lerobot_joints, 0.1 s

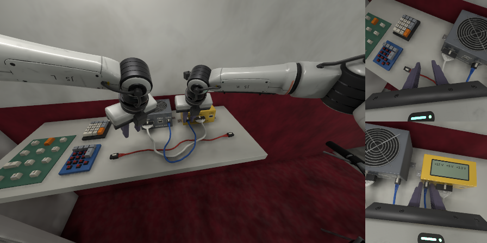R joints 107 23 -106 87 -100 67 64, 617 -79 50, 49 4 -87, 8 -100 0, 23. L joints 123 20 -116 101 -89 85 116, 520 149 82, 37 33 -87, 66 -75 0, 36. Torso joints 203. Base. Head -6 37. Camera 157 -8 387, 80 -8 -60, -10 -100 0
{"right_j1.pos": 107.5, "right_j2.pos": 22.6, "right_j3.pos": -105.8, "right_j4.pos": 87.5, "right_j5.pos": -99.8, "right_j6.pos": 67.4, "right_j7.pos": 64.0, "right_grip.pos": 18, "left_j1.pos": 123.1, "left_j2.pos": 19.8, "left_j3.pos": -115.7, "left_j4.pos": 100.6, "left_j5.pos": -88.6, "left_j6.pos": 85.4, "left_j7.pos": 116.0, "left_grip.pos": 28, "t1.pos": 203.5, "forward.pos": 0.0, "left.pos": 0.0, "turn_left.pos": 0.0, "pan.pos": -5.6, "tilt.pos": 37.0}

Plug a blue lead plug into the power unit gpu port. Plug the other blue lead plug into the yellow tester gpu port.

{"right_j1.pos": 107.6, "right_j2.pos": 22.6, "right_j3.pos": -105.8, "right_j4.pos": 87.6, "right_j5.pos": -99.8, "right_j6.pos": 67.5, "right_j7.pos": 64.1, "right_grip.pos": 18, "left_j1.pos": 123.1, "left_j2.pos": 19.7, "left_j3.pos": -115.7, "left_j4.pos": 100.5, "left_j5.pos": -88.6, "left_j6.pos": 85.5, "left_j7.pos": 116.2, "left_grip.pos": 28, "t1.pos": 203.5, "forward.pos": 0.0, "left.pos": 0.0, "turn_left.pos": 0.0, "pan.pos": -5.6, "tilt.pos": 36.9}
